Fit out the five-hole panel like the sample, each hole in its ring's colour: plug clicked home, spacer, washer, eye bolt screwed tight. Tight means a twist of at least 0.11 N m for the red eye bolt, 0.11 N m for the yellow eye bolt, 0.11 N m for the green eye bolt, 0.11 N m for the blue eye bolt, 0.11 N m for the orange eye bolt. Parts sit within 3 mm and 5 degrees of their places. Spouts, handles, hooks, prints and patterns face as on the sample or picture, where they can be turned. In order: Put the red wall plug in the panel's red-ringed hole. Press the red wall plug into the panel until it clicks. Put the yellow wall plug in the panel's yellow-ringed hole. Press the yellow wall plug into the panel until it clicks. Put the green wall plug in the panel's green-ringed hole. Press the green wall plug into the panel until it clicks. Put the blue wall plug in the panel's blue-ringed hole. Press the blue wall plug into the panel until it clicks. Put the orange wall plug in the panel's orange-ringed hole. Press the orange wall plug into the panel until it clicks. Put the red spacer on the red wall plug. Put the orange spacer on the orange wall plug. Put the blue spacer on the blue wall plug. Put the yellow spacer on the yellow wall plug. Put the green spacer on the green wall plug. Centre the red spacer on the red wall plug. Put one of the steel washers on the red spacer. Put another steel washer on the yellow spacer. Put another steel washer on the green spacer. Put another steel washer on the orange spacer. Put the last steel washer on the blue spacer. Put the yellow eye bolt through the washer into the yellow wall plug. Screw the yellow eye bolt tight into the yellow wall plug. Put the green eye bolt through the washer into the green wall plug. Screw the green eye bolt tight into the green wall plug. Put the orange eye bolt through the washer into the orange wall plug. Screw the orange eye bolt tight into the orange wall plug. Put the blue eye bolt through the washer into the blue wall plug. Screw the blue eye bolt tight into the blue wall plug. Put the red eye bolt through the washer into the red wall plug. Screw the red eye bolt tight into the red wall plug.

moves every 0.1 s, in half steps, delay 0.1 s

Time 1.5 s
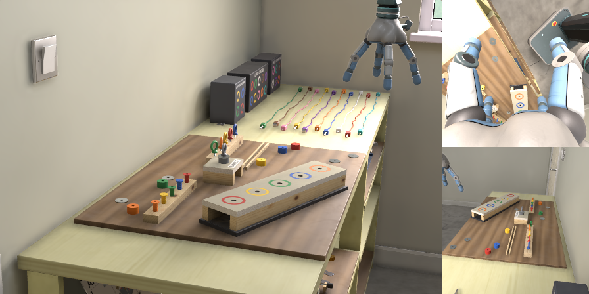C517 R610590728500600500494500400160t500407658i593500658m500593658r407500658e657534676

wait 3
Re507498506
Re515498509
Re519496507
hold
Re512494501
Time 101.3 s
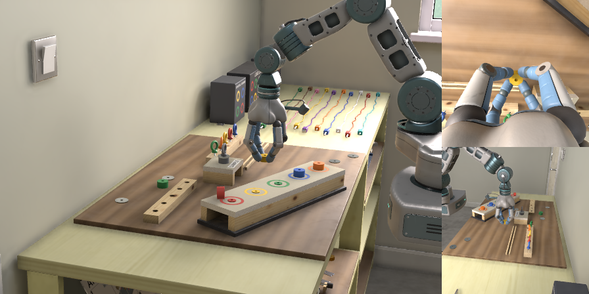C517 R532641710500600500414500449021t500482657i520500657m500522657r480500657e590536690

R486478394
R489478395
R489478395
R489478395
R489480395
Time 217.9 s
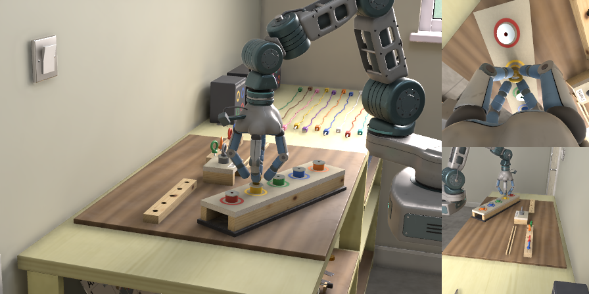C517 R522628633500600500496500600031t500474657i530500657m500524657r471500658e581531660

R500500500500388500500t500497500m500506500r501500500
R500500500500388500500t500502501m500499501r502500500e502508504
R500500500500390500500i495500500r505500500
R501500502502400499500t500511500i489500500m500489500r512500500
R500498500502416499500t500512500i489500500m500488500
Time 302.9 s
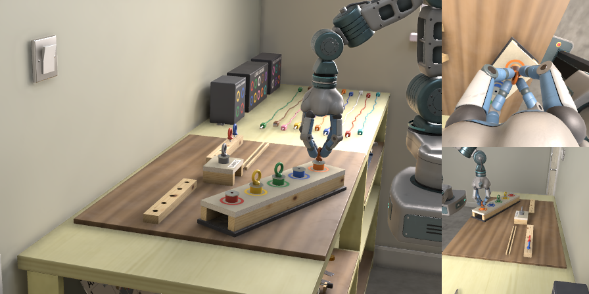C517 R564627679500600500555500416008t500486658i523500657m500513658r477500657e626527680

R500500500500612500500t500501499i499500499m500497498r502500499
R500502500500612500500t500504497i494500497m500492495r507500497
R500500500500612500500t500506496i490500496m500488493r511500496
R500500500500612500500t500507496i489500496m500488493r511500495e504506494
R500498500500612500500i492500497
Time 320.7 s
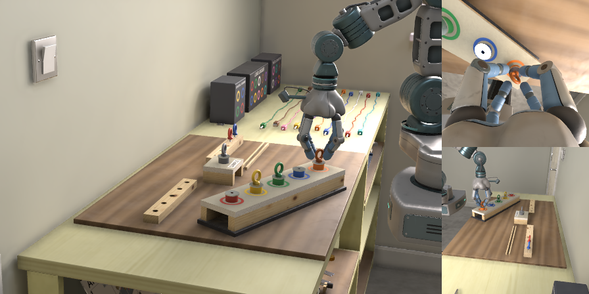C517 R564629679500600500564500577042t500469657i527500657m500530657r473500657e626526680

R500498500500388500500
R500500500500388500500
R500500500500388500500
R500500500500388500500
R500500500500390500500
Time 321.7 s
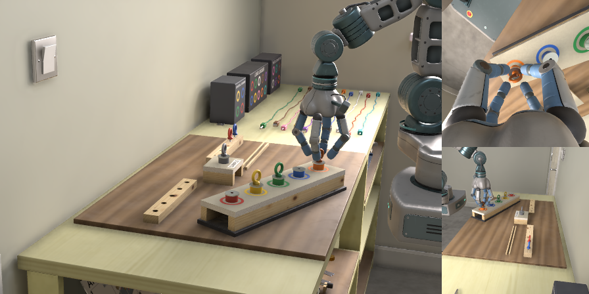C517 R564628679500600500401500517037t500472658i528500658m500528657r472500657e626526680

R500500500500388500500
R500500500500390500500
R500500500500390500500
R500500500502388499500
R499500498502388499500
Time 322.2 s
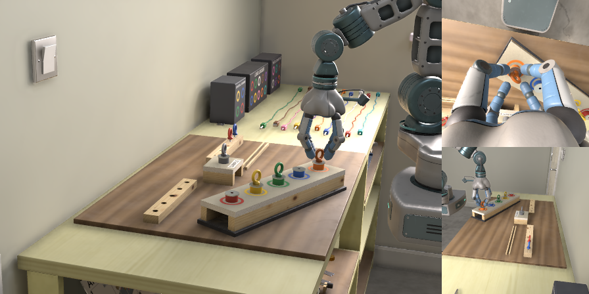C517 R564628679500600500435500424037t500472658i528500658m500528657r472500657e626526680

R500500500500394500500t500506500i494500500m500494500r506500500
R500500500500422500500t500503499i498500499m500498499r502500499
R500500500500454500500t500507497i490500496m500491496r510500496
R500500500500478500500t500505500i495500500m500495500r505500500
Rt500503501i497500501m500495501r503500501
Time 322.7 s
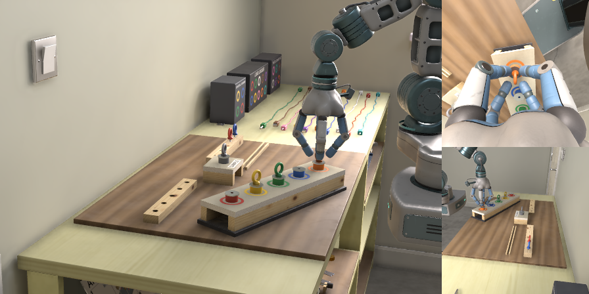C517 R564628679500600500492500400024t500479656i521500656m500521655r479500655e626526680

Rt500501502i499500502m500500502r500500502
Rt500504500i497500501m500497501r503500501
Rt500505500i495500500m500496500r504500500
Rt500505500i495500500r505500500
Rt500505500i495500500m500495500r505500500
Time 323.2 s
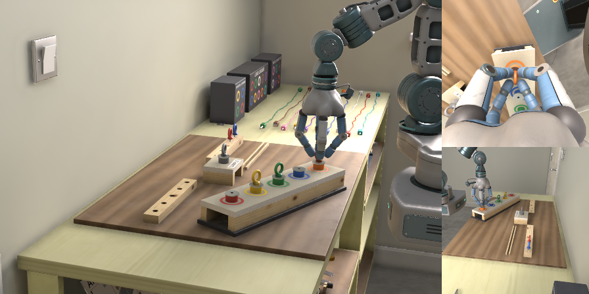C517 R564628679500600500492500400015t500483658i517500658m500518657r482500657e626526680

Rt500500499i499500500m500498500r505500500
Rt500504498i493500497m500494497r506500497
Rt500510494i485500491m500486492r513500492
Rt500515492i477500486m500479487r520500487
R500498500500504500500m500479487r520500487
R499498498500528500500m500480488r519500488
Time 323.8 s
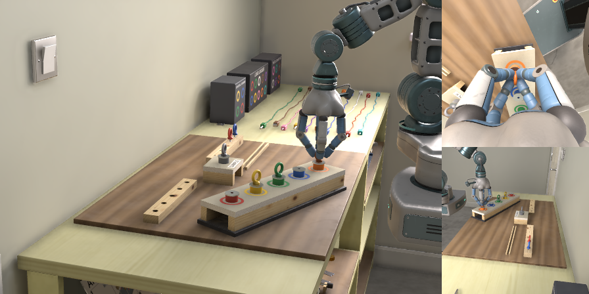C517 R564628679500600500491500400010t500486656i515500657m500515656r486500656e626526680

R499498498500558500500r519500489
R500496500500584500500
R500498500501602502500
R499498498501610502500
R500496500500612500500
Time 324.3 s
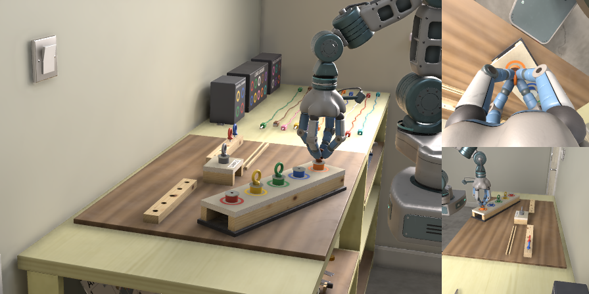C517 R564629679500600500430500429009t500486656i514500657m500515656r486500656e626526680

R498498501500612500500
R498498501500612500500
R500498500498612501500
R500498500500612500500
R501498502500612500500e503500505
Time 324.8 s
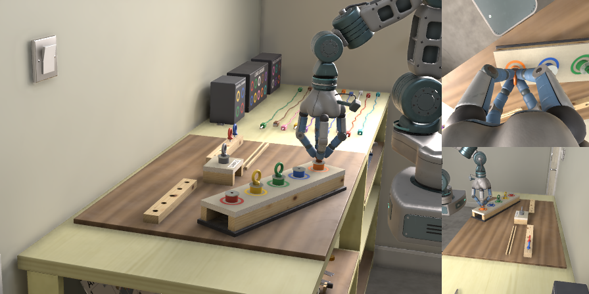C517 R564629679500600500403500524009t500486656i514500657m500515656r486500656e626527679

R501498502500612500500
R501496502501612502500
R500498500500608500500
R501498502500594500500
R501498502500578500500
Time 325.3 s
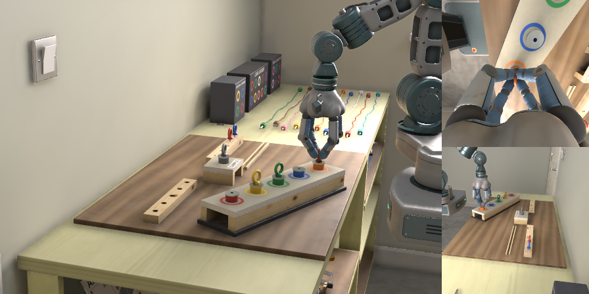C517 R564629679500600500469500595010t500486656i514500657m500515656r486500656e626527680

R501498502500564500500
R501498502500554500500
R501498502500542500500
R503498501502532499500
R503498501502520499500i482500490m501479488r516500491
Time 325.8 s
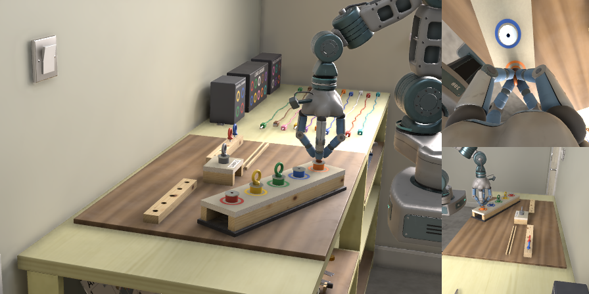C517 R563629679500600500519500598013t500485657i512500656m500516657r488500656e626527680

hold
Ri485500491m501478487r515500491
hold
Rt500512494i489500493m501483490r511500493
Rt500504498i496500498m500494497r504500498
Rt500499500i501500500m500501500r499500500
Rt500497500i503500500m500503500r497500500
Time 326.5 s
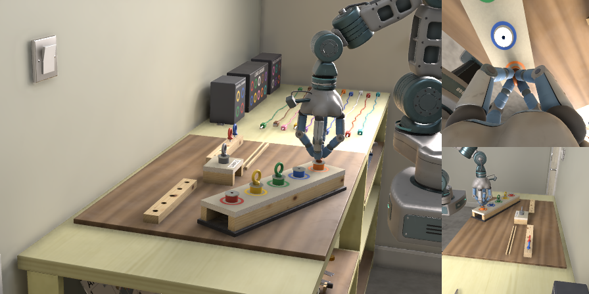C517 R563628679499600500524500597016t500483657i512500656m500518657r487500656e626527680

Rt500495500i505500500m500505500r495500500
Rt500489499i515500500m500511499r486500500
Rt500488500i514500501m500512500r486500501
Rt500493500i511500501m500507500r490500501
R500500500t500499501m500501501
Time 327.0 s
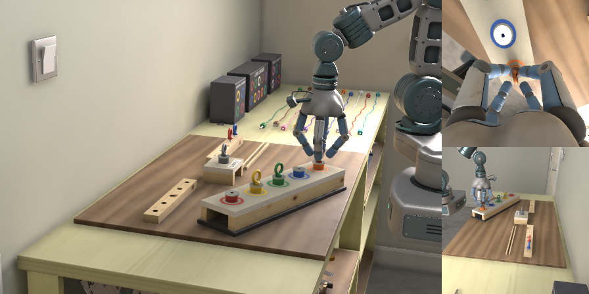C517 R564628679500600500525500597041t500470657i526500657m500530657r473500657e626527680

Rt500502500m500498500
R500498500
R500490500
R499478503t500504500i496500500m500496500r504500500
R494466511500496500500t500504499i495500498m500494498r505500498
R486460526500494500500t500504500i497500500m500496500r503500500
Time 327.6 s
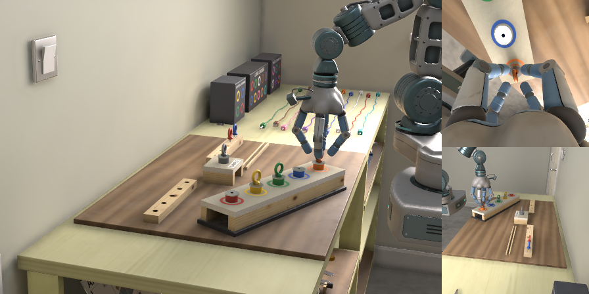C517 R564625679500600500525500597034t500473657i526500657m500527657r474500657e628527680

R472472553501488502500t500504498i493500497m500493497r507500497
R460490576503484501500t500501501i500500501m500500501r500500501
R453504590503480501500t500504499i494500498m500494498r506500498
R451510595503478503500t500498501i503500502m500503502r497500502
R450512596505478502500t500499500
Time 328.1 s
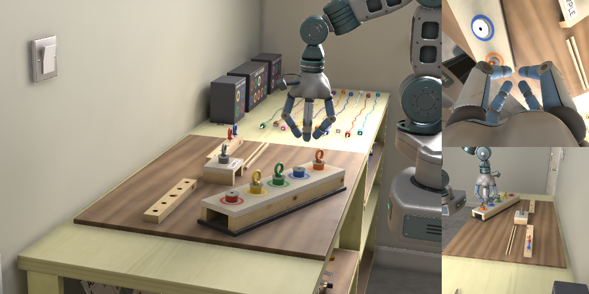C517 R554621697499600501511499599024t500478657i521500656m500521656r479500656e618527682

R450512596506478504500t500498501i503500502r497500502
R448512597506478504500
R450512598505478502500
R450512596505478502500
R447514595505478502500
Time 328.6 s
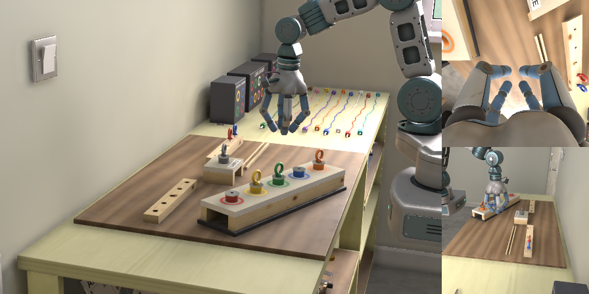C517 R541624724497600504490496599029t500476658i524500658m500524658r476500658e601532692

R448512597505480502500
R448512597506480504500
R448512597506478504500
R448512597505478502500
R447514595505478502500e446564554
